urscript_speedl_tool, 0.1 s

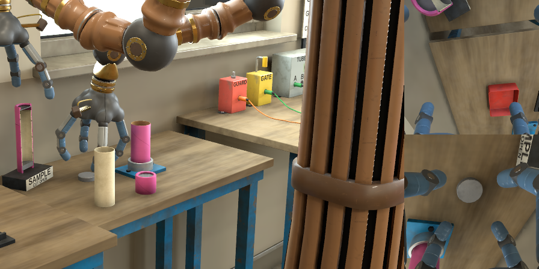R -270 535 1642, -19 98 6, -39 -14 91, 97, tips 0 -58 179, 58 0 179, 0 58 179, -58 0 179. L -447 341 1506, 0 100 0, 100 0 -4, 195, tips 0 110 179, 110 0 179, 0 -110 179, -110 0 179. Camera 602, 1 28 96, 100 -3 0

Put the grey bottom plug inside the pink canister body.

speedl(in_tool([0.002, 0.003, 0.000, 0.00, 0.00, 0.00]), a=5) # right
rq_move(128) # right
set_thumb([0.000, 0.000, 0.000]) # right
set_index([0.000, 0.000, 0.000]) # right
set_middle([0.000, 0.000, 0.000]) # right
set_ring([0.000, 0.000, 0.000]) # right
speedl(in_tool([0.000, 0.000, 0.000, 0.00, 0.00, 0.00]), a=5) # left
rq_move(0) # left
set_thumb([0.000, 0.000, 0.000]) # left
set_index([0.000, 0.000, 0.000]) # left
set_middle([0.000, 0.000, 0.000]) # left
set_ring([0.000, 0.000, 0.000]) # left
